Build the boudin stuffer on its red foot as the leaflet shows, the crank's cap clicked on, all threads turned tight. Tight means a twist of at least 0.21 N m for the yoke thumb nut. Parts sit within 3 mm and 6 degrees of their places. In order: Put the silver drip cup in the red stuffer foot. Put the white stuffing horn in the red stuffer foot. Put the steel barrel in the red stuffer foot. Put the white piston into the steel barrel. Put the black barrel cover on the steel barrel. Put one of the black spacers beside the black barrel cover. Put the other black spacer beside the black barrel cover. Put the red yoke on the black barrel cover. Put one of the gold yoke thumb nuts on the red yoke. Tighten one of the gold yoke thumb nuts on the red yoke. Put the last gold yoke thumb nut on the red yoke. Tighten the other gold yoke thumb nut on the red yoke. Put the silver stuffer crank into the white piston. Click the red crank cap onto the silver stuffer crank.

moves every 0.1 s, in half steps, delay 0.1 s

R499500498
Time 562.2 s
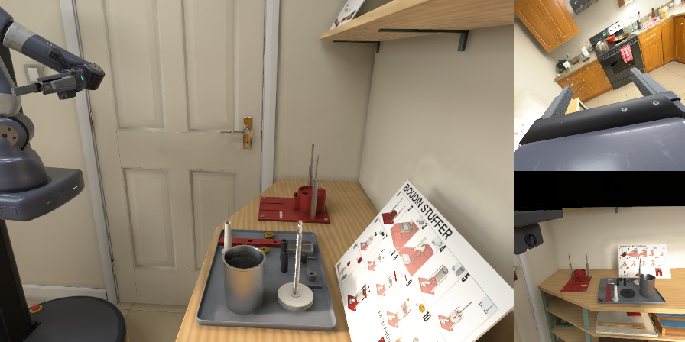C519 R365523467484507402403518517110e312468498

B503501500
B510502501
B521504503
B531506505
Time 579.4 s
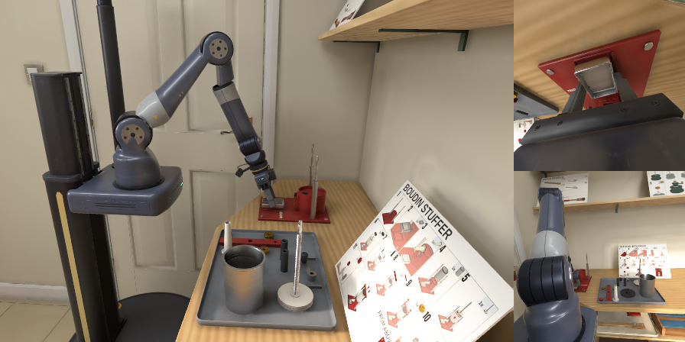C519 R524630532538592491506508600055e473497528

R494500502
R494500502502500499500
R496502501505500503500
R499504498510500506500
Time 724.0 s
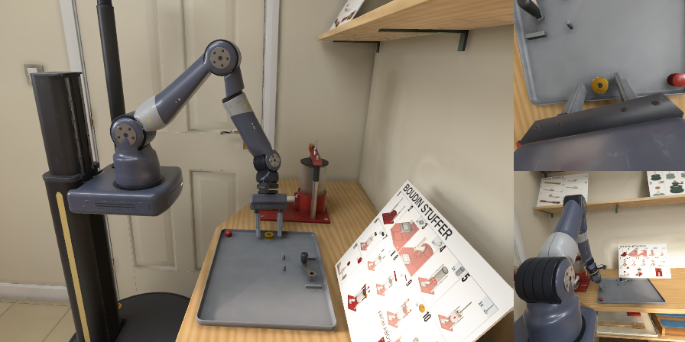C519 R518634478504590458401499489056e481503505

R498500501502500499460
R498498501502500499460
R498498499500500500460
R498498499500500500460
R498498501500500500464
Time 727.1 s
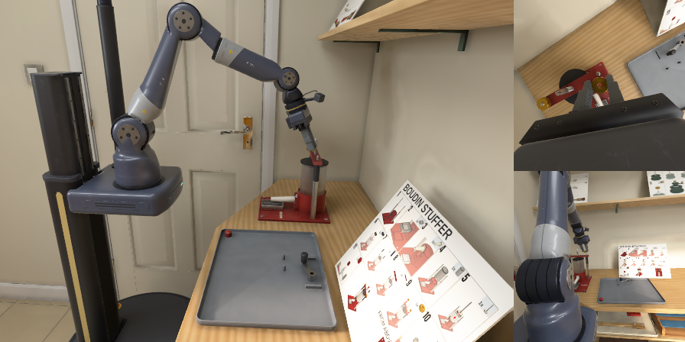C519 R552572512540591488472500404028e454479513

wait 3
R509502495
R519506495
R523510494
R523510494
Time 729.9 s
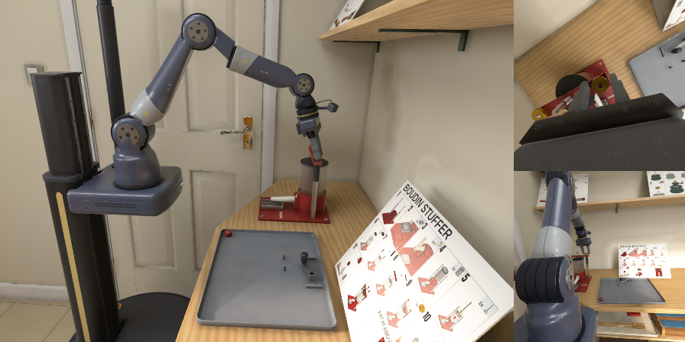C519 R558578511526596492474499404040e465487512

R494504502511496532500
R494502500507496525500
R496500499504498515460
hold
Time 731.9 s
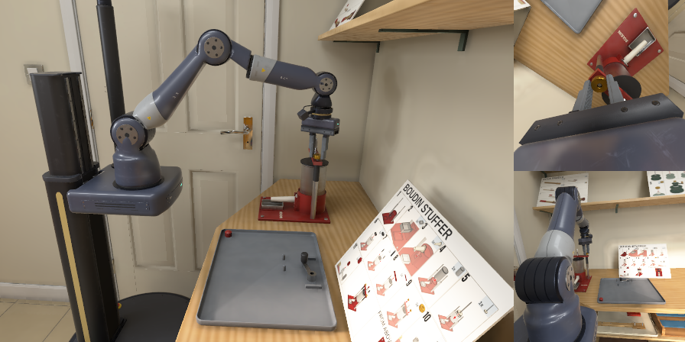C519 R556579511499600499423500564028e475496510

R502500499499620498500
R502500499499616498500
R504500499499616498500
R504500499499622498500
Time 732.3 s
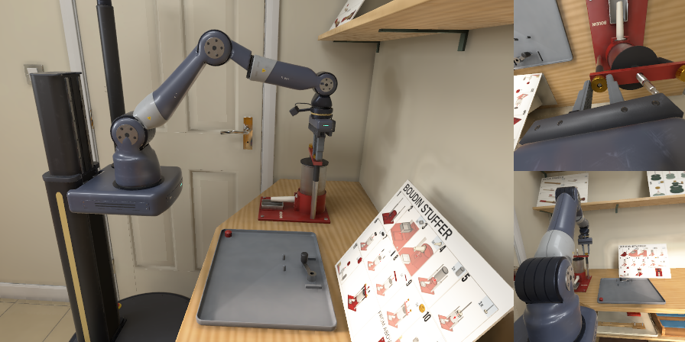C519 R556579511498600500501500600028e476496510

R504500499499618498500
R503500497498620499500
R503500497498618499500
R501500498498620499500
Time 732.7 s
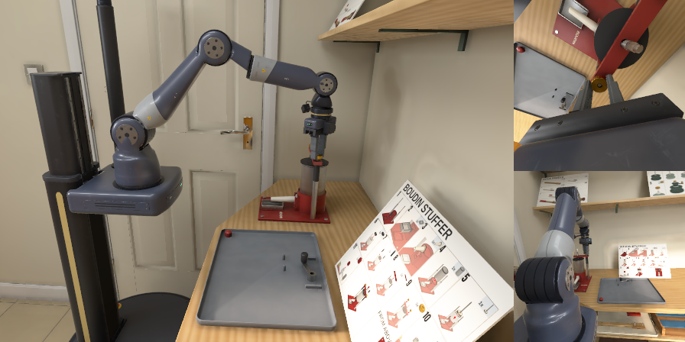C519 R556579512499600501578501562028e476496510

R501500496500620500500
R501500496500618500500
R501500496498620501500
R499500496498618501500
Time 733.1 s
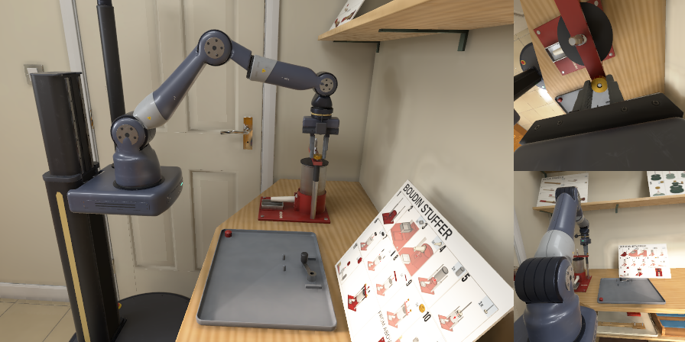C519 R556579512499600501599501488028e476496510

R499500496498620501500
R499500496500618500500
R499500496500590500500
R497498497498544501500
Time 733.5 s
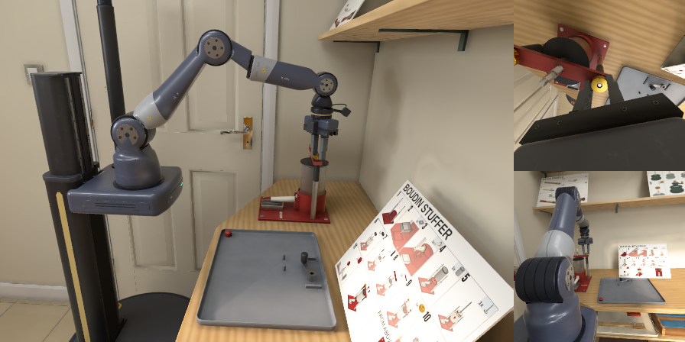C519 R557579512500600501543501410028e475496510

hold
R498498499
R498498499500500500500
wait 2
R498498499500500500510
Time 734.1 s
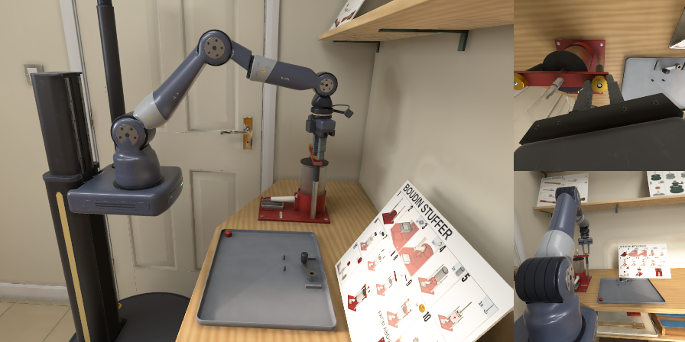C519 R557579512500600500525500403028e475496510

hold
hold
hold
R498500499500472500500
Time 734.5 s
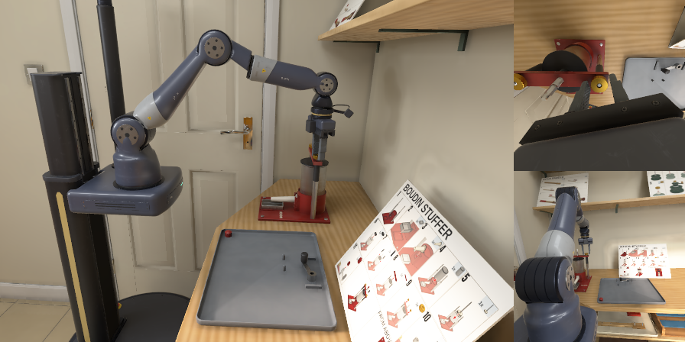C519 R557579511500600500525500403038e476496510

R498500499500424500500
R498498499500392500500
R498496499500384500500
R498498499500380500500
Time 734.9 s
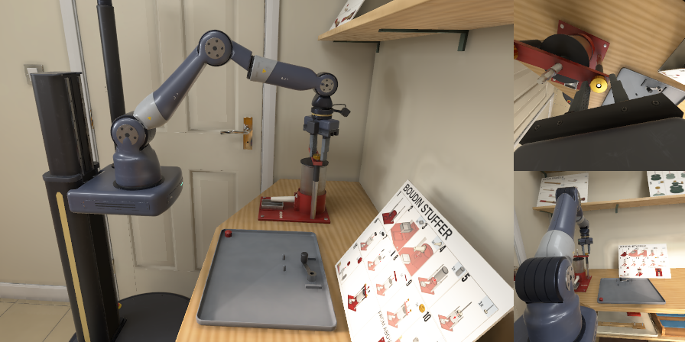C519 R557580511499600500566501425038e476497510

R498498501502378499500
R498498501502380499500
R498498499500382500500
R498498499499380498500
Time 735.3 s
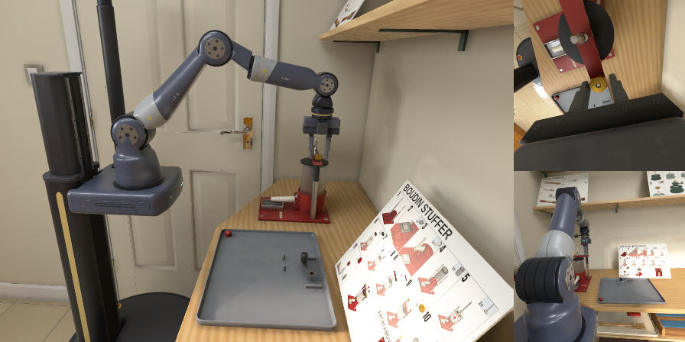C519 R557579512499600500600501505038e476497510

R498498499500382500500
R496498499500380500500
R498500499500380500500
R498498499502378499500
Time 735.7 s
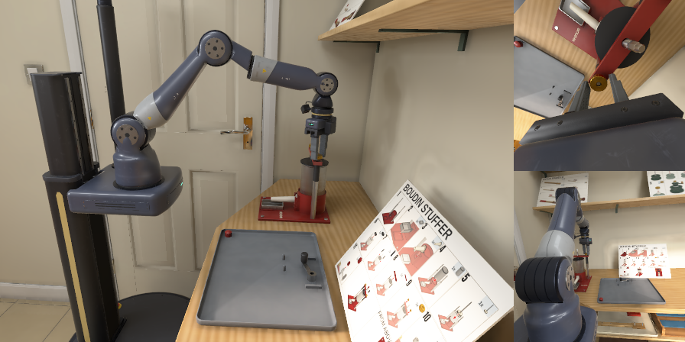C519 R557580511499600500559501581038e476497510

R498498499500380500500
R498498499500382500500
R498498501500380500500
R498498499500378500500
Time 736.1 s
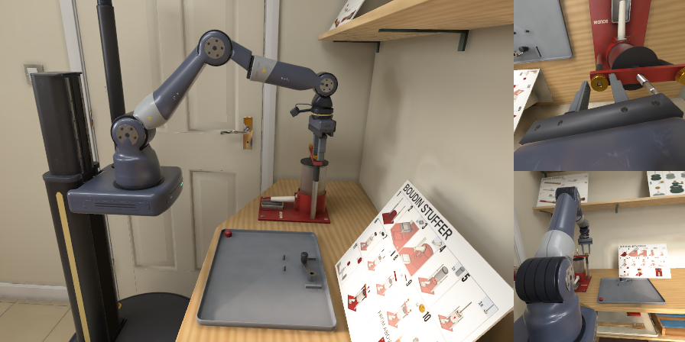C519 R557579511499600500474500596038e476497510

R498498499500380500500
R498498499500380500500
R498498501500380500500
R498498501502378499500
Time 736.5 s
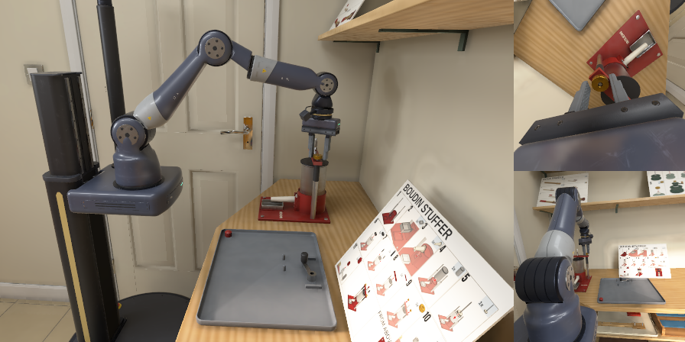C519 R557579511499600500408499540038e476497510

R498498499502378499500
R497498497499382498500
R498498499499380498500
R496498501500378500500
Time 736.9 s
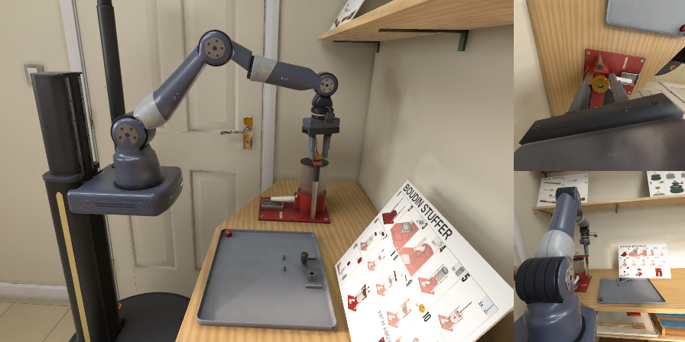C519 R557579511500600500412500453038e476496510

R498500501500380500500
R498498499500408500462
R498498499500456500500
hold
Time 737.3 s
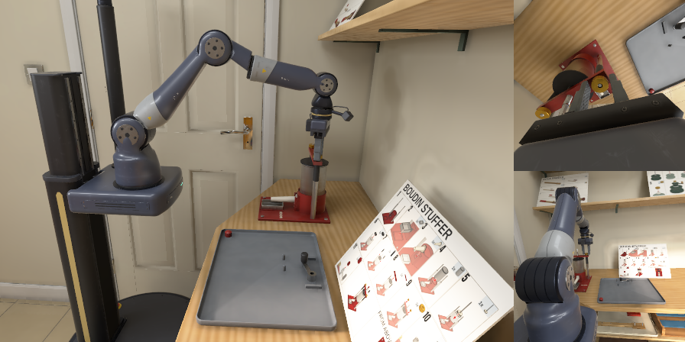C519 R557580511499600500475500403035e476496510

hold
hold
hold
R498498499500526500500
R498498499500574500500
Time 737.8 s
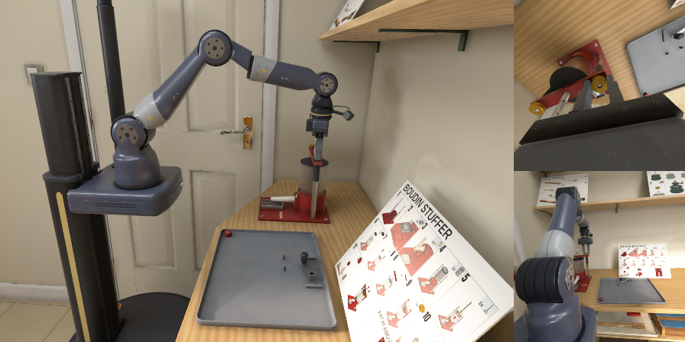C519 R557579511499600500480500402028e476497510

R498498499500608500500
R498498501500618500500
R498498501500620500500
R498498501500620500500
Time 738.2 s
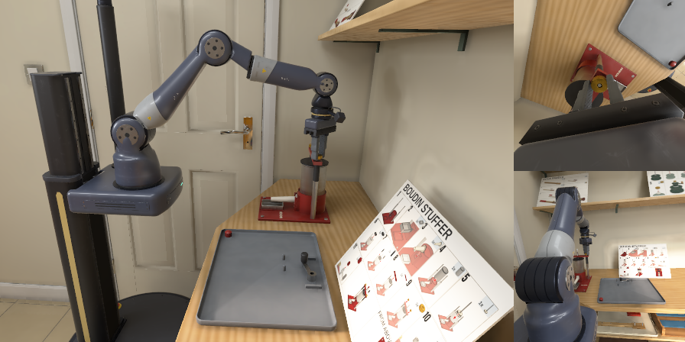C519 R557579511499600500422499438028e476496510

R500498500500618500500
R500498500500618500500
R500498500500620500500
R501498502500622500500
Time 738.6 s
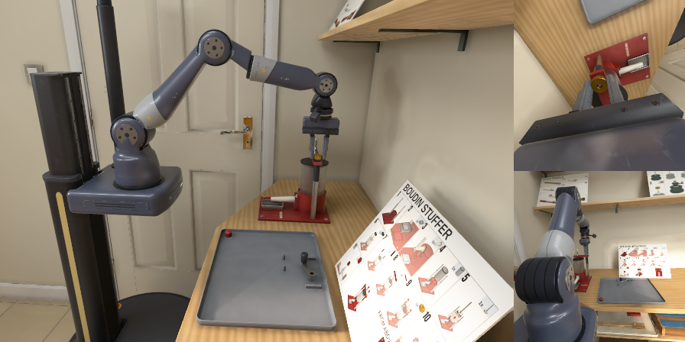C519 R556580511499600500402499522028e475496510

R501498502500620500500
R502498499500618500500
R502498499500618500500
R502498499499618498500
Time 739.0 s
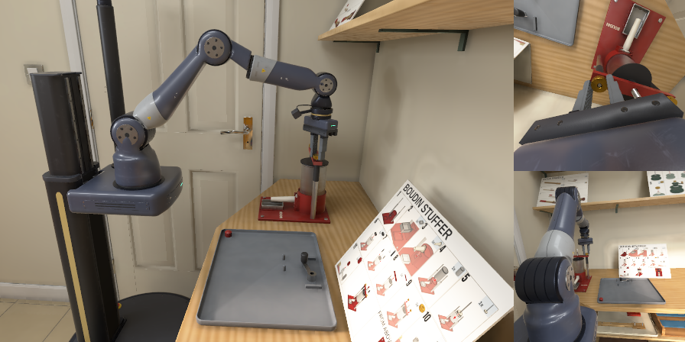C519 R556580511499600500457500590028e475496510

R502498499499618498500
R502498499499618498500
R502498499499620498500
R501498498500620500500
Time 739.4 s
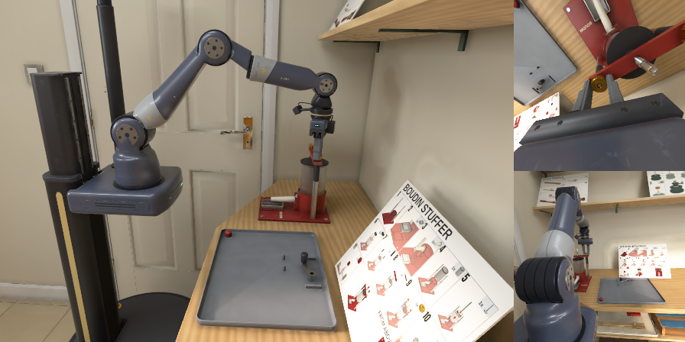C519 R556580512499600500532500595028e475496510

R501498498500620500500
R501498498498620501500
R501498498498618501500
R501498496498620501500
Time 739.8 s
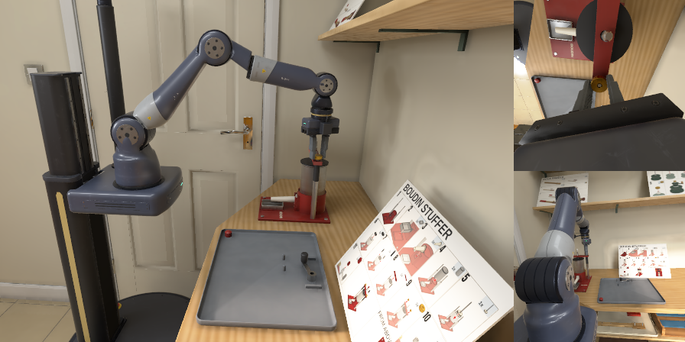C519 R556580512499600501597501523028e476497510

R501498496498622501500
R499498496498622501500
R499498496498620501500
R499498496498618501500
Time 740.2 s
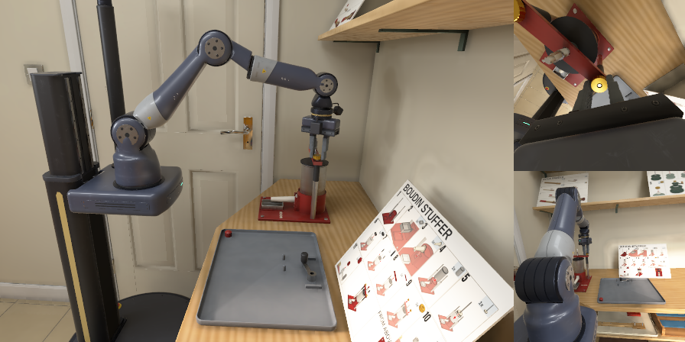C519 R557580512499600501578501437028e476497510

R499498498500592500500
R499498498500546500500
hold
hold
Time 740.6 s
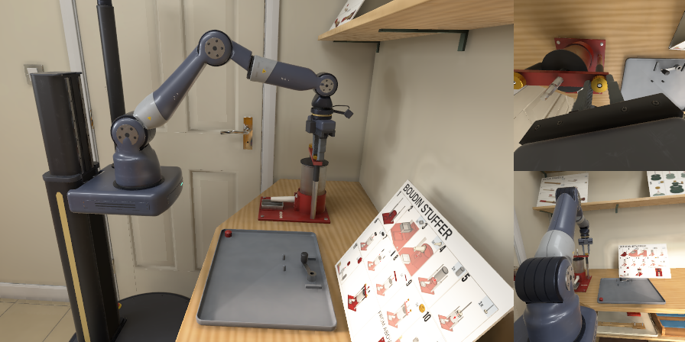C519 R557580512499600500525501403028e476497510

R498498499499498498510
hold
R498498499500500500500
hold
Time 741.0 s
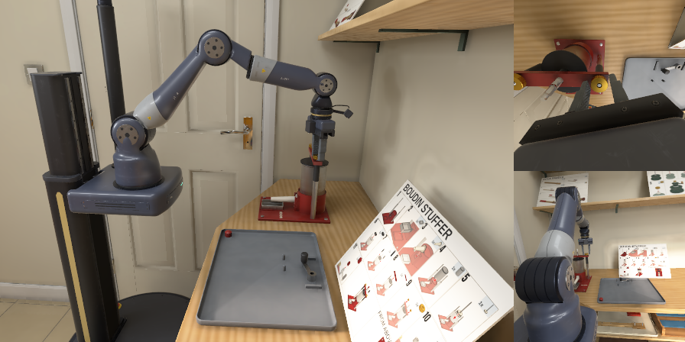C519 R557580511500600500525500403038e475496510

R498500499500492500500
R498498499500450500500
R498498501500404500500
R498498501500382500500
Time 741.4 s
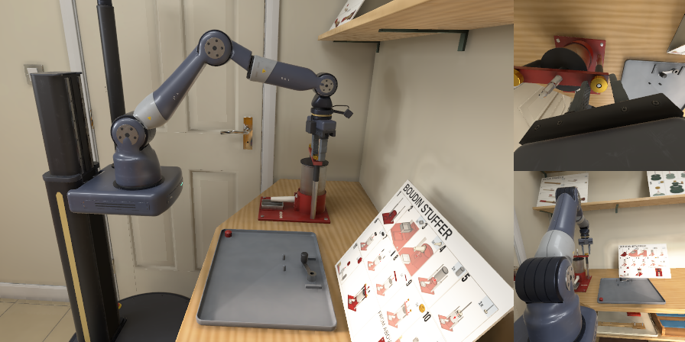C519 R557580511499600500539500408038e476497510

R498498499500382500500
R498498499502382499500
R498498499502382499500
R498498499500380500500
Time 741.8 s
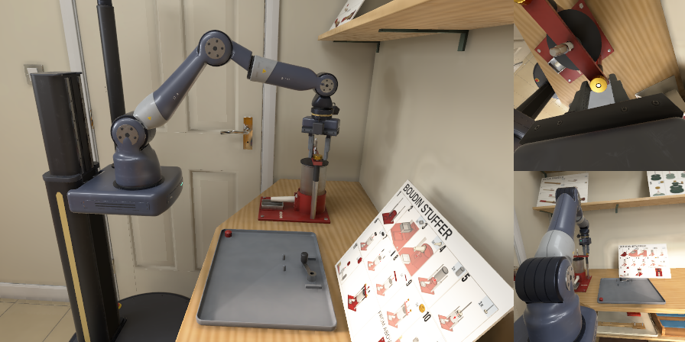C519 R557580511499600500596501472038e476497510

R498498499500380500500
R498498499500380500500
R498498499500380500500
R496498501500380500500
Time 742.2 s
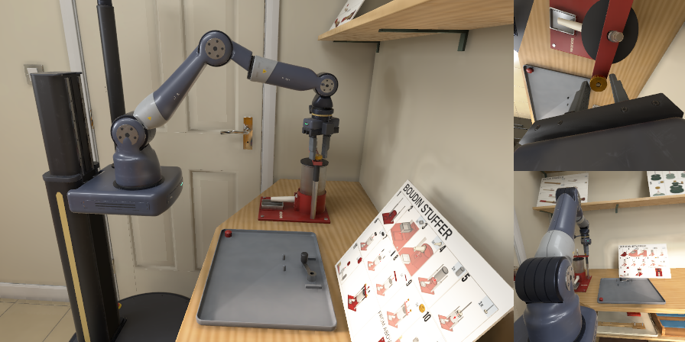C519 R557580511499600500582501557038e476497510

R496498501502378499500
R498498499502380499500
R499498496500380500500
R498498499499380498500
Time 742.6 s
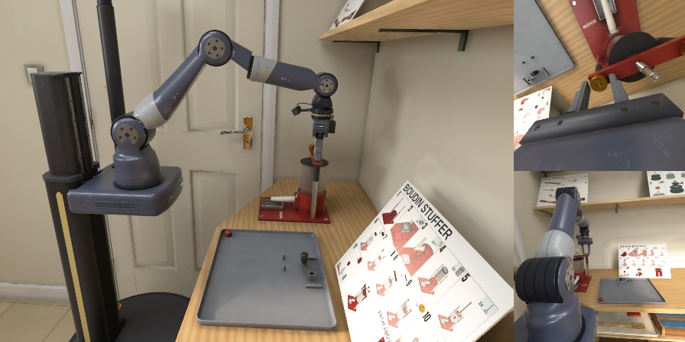C519 R557580511499600500507500600038e476497510

R498498501500378500500
R498498501500380500500
R498500499500380500500
R498498499500382500500
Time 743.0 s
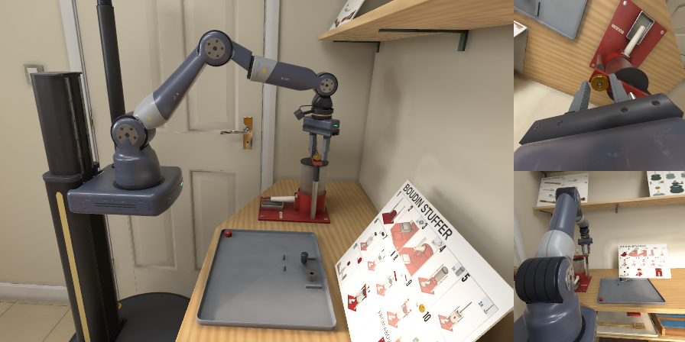C519 R557580512499600500426500567038e476497510

R498498499500380500500
R498498499502382499500
R498498499502380499500
R498498499499382498500
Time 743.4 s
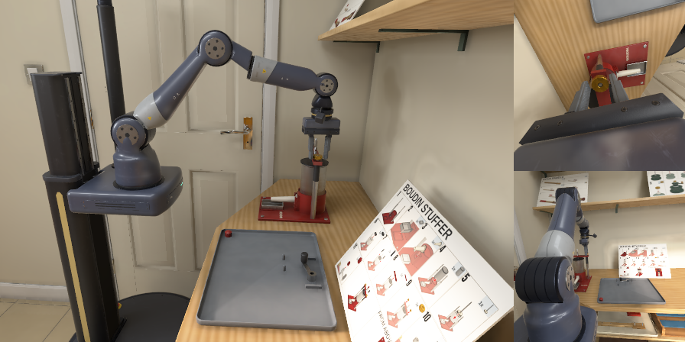C519 R557580511499600500401499484038e476497510

R498498501499382498500
R498498501500380500500
R498498499500388500462
R498498499500430500500
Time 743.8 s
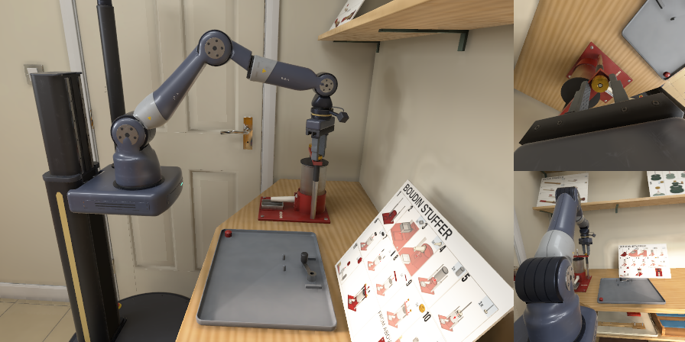C519 R557580512499600500451500413038e476497510

R498498499500476500500
hold
R498498499500508500500
R498498499500550500500
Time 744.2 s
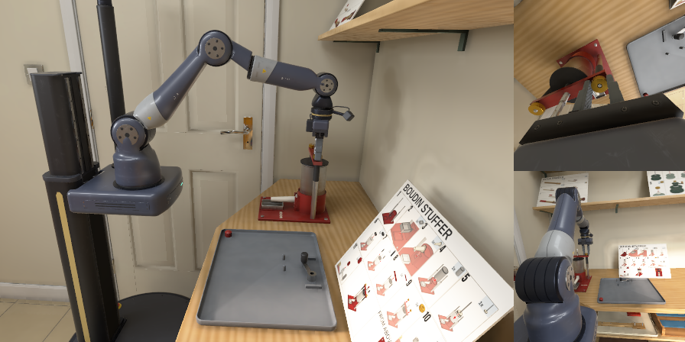C519 R557580511499600500480500402028e476497510

R498498499500594500500
R498498501499616498500
R498498501499620498500
R498498501500620500500
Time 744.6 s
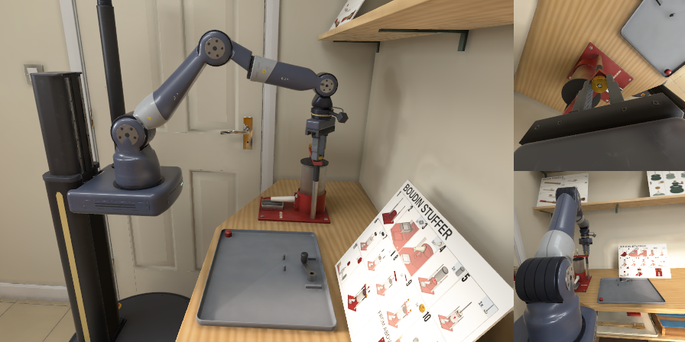C519 R557580511499600500430499429028e476496510

R498498501500618500500
R499498502500618500500
R501498502500620500500
R501498502500620500500
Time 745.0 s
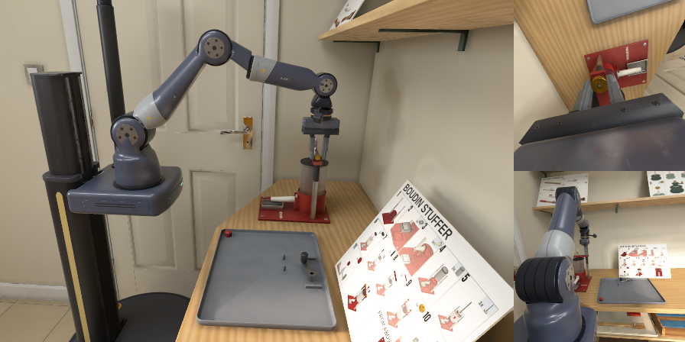C519 R556580511499600499401499511028e475496510

R501498502500622500500
R502498501499620498500
R502500501499618498500
R502498499499618498500
